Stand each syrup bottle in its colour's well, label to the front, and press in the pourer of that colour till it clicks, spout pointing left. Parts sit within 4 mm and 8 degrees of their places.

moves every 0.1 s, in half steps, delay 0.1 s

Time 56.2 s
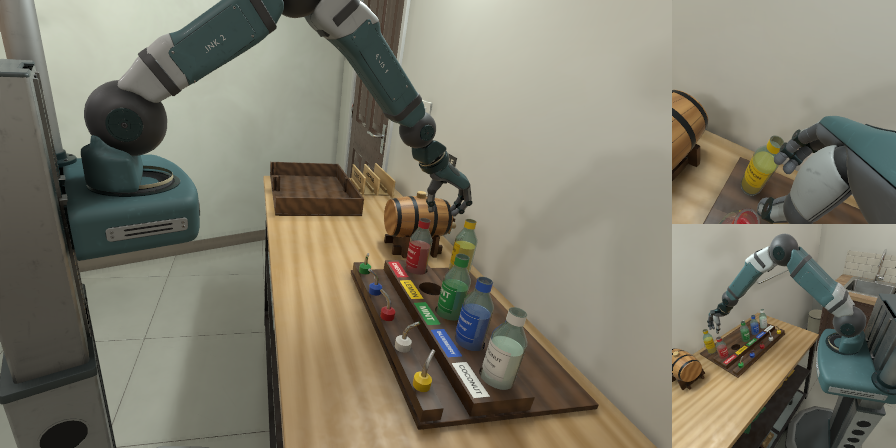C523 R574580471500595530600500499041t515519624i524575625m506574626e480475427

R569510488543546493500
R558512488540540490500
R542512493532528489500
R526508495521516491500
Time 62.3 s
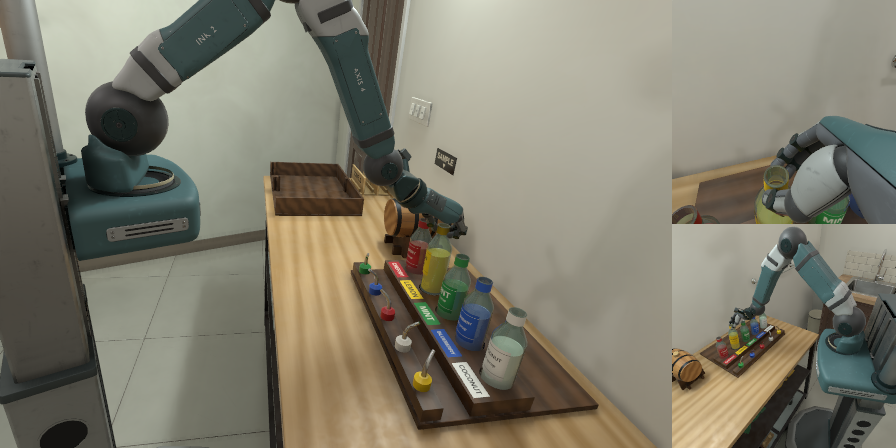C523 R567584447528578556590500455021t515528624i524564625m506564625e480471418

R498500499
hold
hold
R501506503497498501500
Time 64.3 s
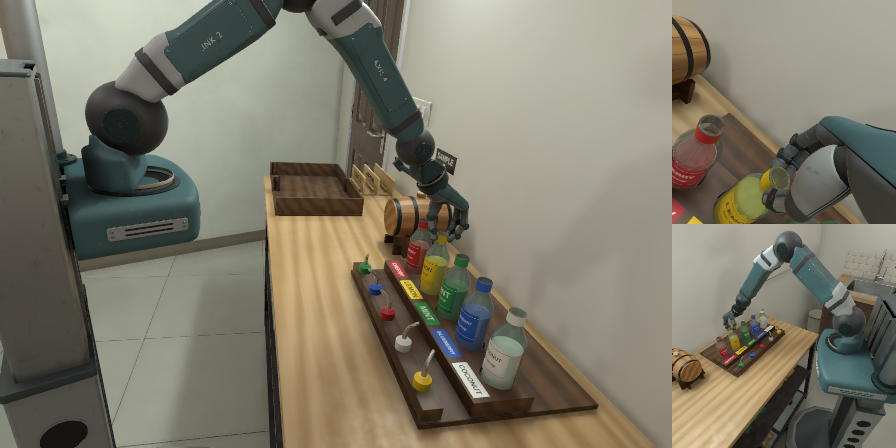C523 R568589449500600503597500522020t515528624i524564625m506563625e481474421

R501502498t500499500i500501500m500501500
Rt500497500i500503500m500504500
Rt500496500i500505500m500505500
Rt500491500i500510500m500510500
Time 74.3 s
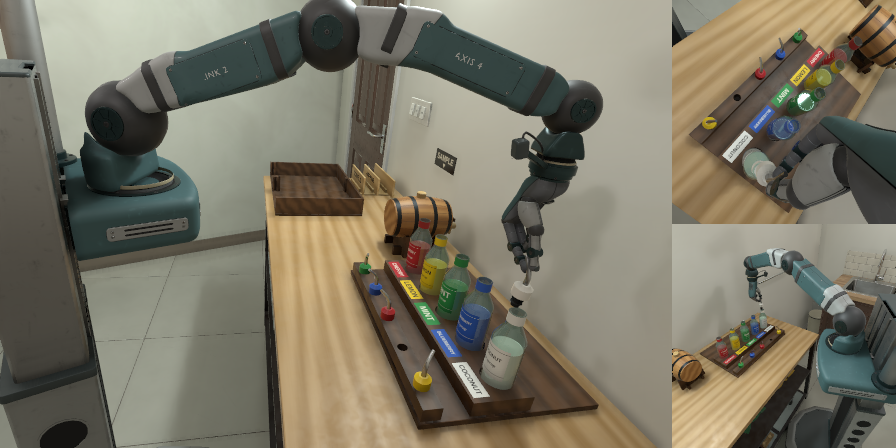C523 R581568382509580441487560579000t515539625i517556625m506545562e496493397

hold
R503506493
R506512485500502500500
R505520487t502511496i501491497
R500524496
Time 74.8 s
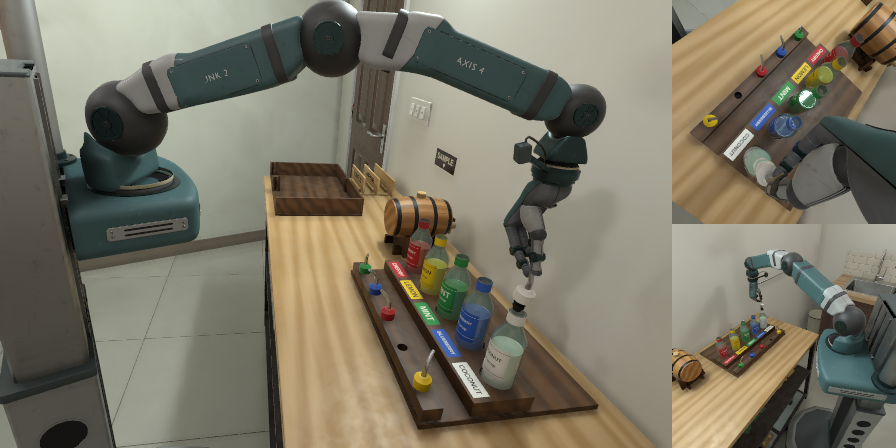C523 R582570380509580440488560579000t515539625i517556625m506545562e497495397

R495524507
R490520513
R494514510500498500500
R499508504t501508498i501492498
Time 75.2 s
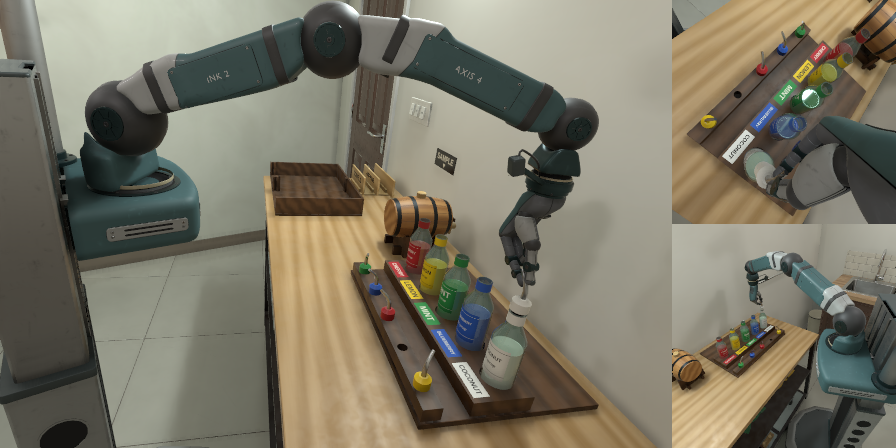C523 R581575381509580440488560579000t516539624i516557625m506545562e497496397

R500504500t500502499i500497499
Rt500499500i500501500
Rt500497500i500503500
Rt500495500i500505500
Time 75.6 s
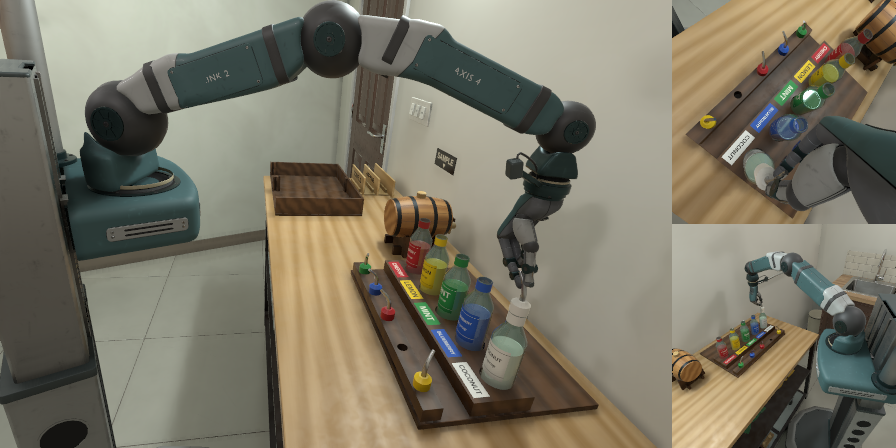C523 R581576381509580441487560579000t515538624i516558626m506545562e497495397

Rt500490500i499508500m500499505
Rt500493500i499505500m500499504
Rm500499507
hold
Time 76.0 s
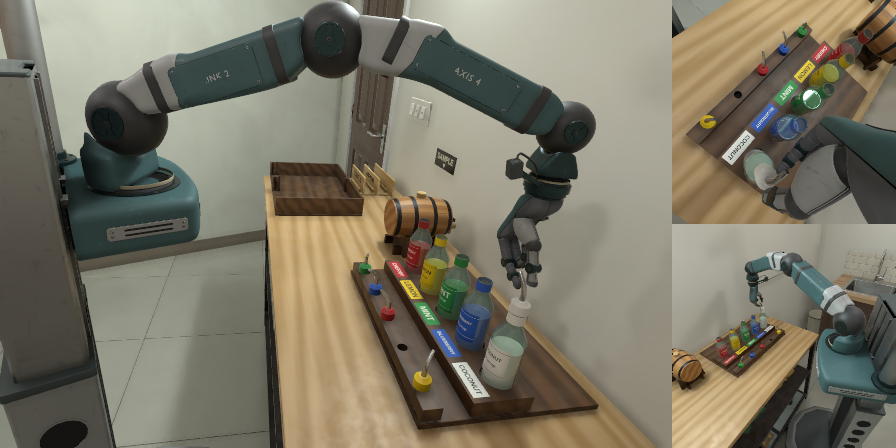C523 R581576381509580441487560579010t515529624i515565626m506544566e497495397

Rm500501504
R500500500501502498500m500501503
R500500500500510496500m500500502
R500502500500522489500m500500502
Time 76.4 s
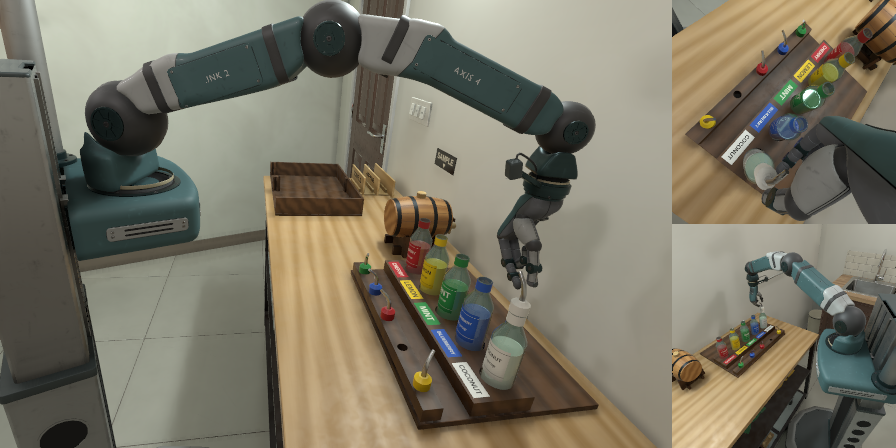C523 R581576381509580440489560579011t515529624i515565626m507544572e497495397

R502502501501540481500m500500502
R503502499504558474500
R503502497506570468500
R501502496511576466500
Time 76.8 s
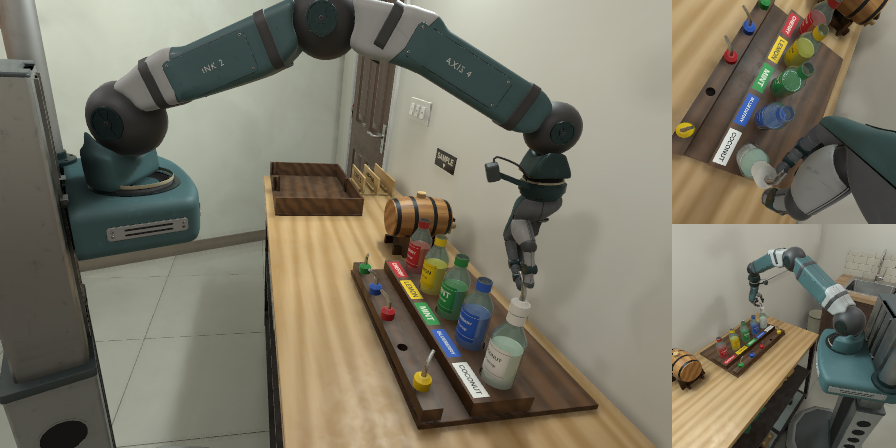C523 R581576381501580440524558578011t515529624i515565626m507544574e494490397

R501502496516576463500
R501504496519576462500
R500504494523574462500
R501504492528572461500
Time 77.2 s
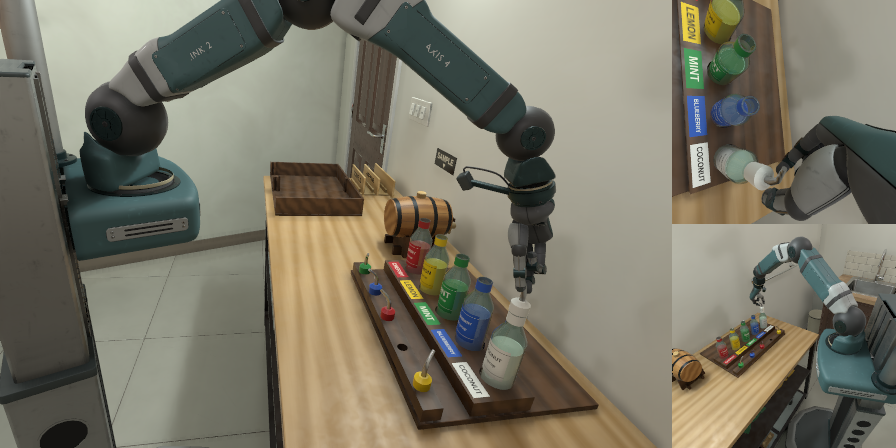C523 R581577380492587452574537556011t515529624i515565626m507544574e489480396

R499504491530568462500
R497506492531562465500
R498504495525546473500
R500502496517528483500
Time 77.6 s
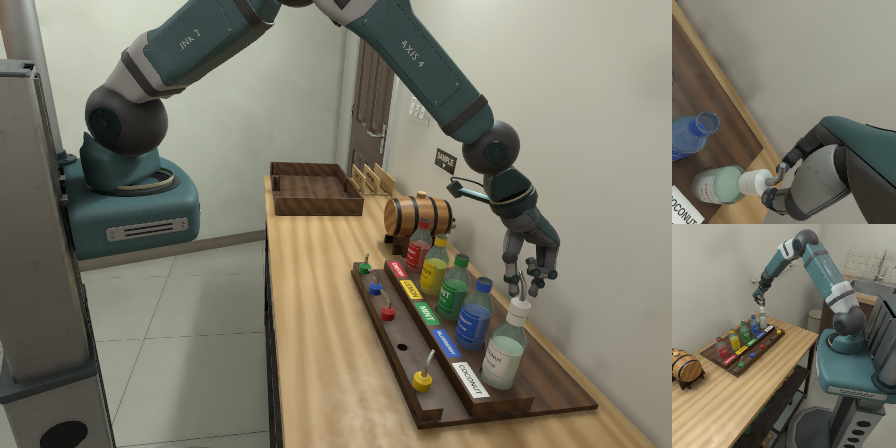C523 R581579379499597474598506520011t515529624i515565626m507544574e484474394

R501502498508512490500
hold
R500500500500500500500
hold
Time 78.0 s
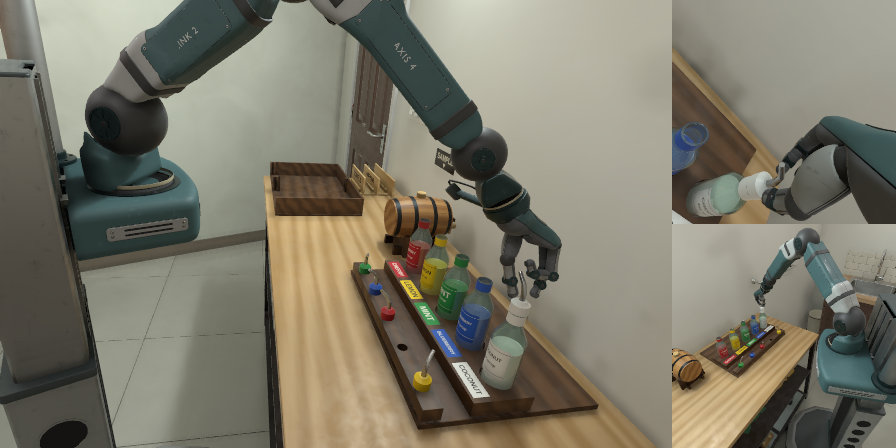C523 R581579379503598479599500511011t515529624i515565626m507544574e482473394

hold
R501504498t500501500i500498500
R501508498t500505499i501495499
R500512500t500503500i500497500
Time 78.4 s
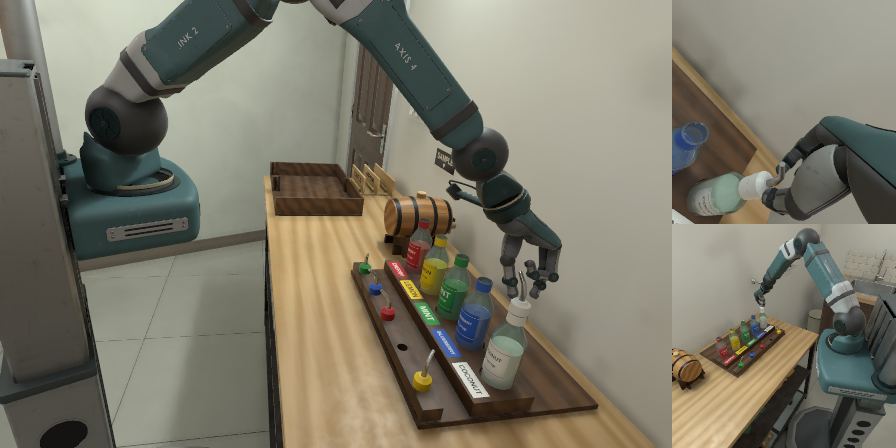C523 R581579379502598479599500512010t515529624i515564626m507544574e483473394

R500512500t500503499i500496499
R500516500t500499500i500501500
R500522500t500503499i501497499
R500526500t500505499i501495499m500500497
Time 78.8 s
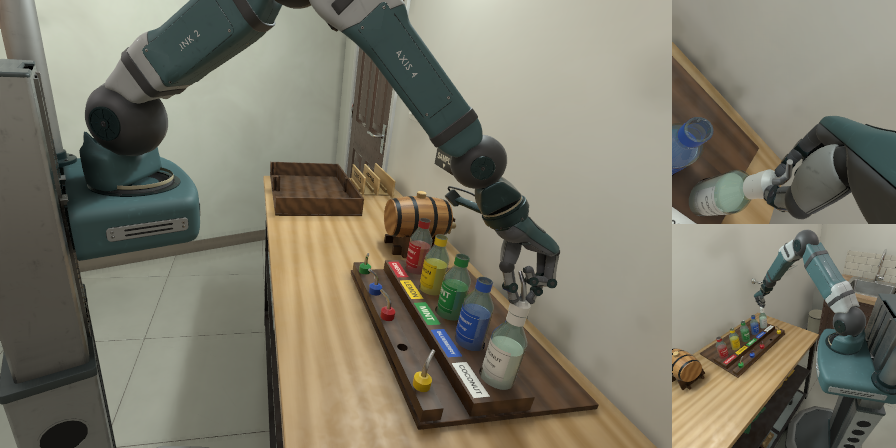C523 R581582379502598479599500512005t515532624i516561625m507544574e484475393

R498532499
R498532499m500500497
Rm500500497
Rm500500497
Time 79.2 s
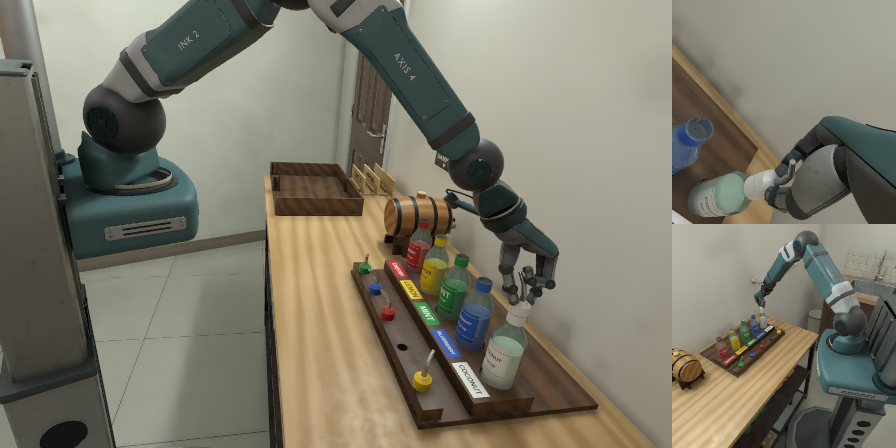C523 R581583379504598479599499512005t514533623i516561625m507544571e484475393

hold
R498532499
R498536499
R498542499
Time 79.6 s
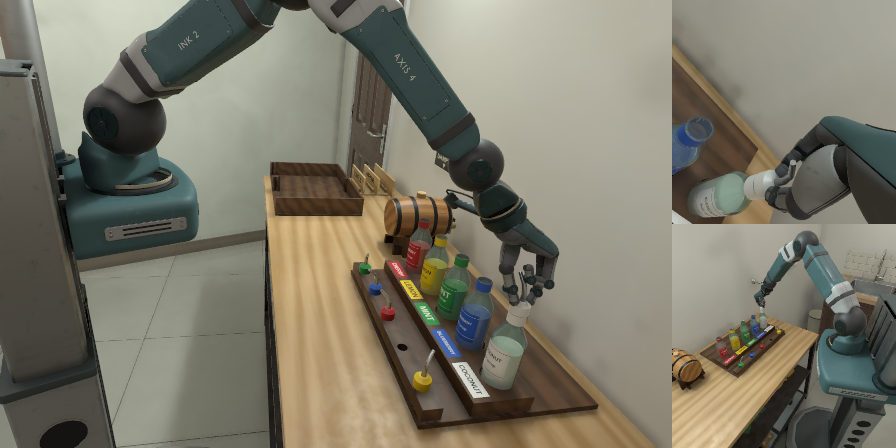C523 R581583379504598479599499512005t514533623i516561625m507544568e484475393

R497546501
R498550499
R498550499
hold
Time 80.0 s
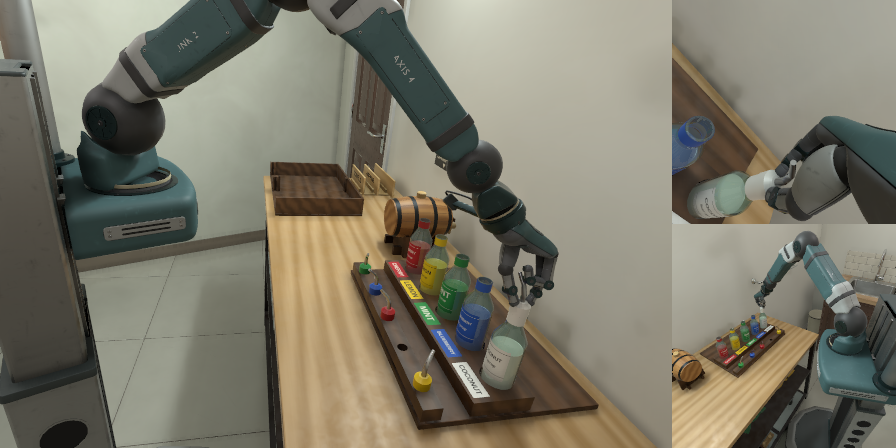C523 R581583379505598479599498512005t513532623i516561625m507544568e485476393

hold
R498534499
R498514499t502504499i501496499m500500499
R498482499t500501500i500498500
